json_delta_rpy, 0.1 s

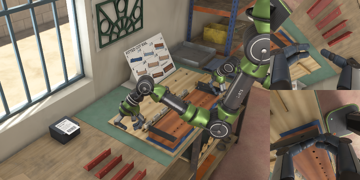R 380 -245 79, 0 0 -100, -97 26 0, 1, tips 0 -11 129, 12 8 130, -12 7 130. L 501 432 194, 0 0 -100, 67 74 0, 26, tips 0 22 129, 12 -21 130, -12 -21 130. Base. Camera -137 1187 1033, 53 -66 -54, -79 -62 -2

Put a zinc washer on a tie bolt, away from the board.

{"right": {"position": {"x": 0.3, "y": 0.3, "z": -0.3}, "grip": 0.00}}
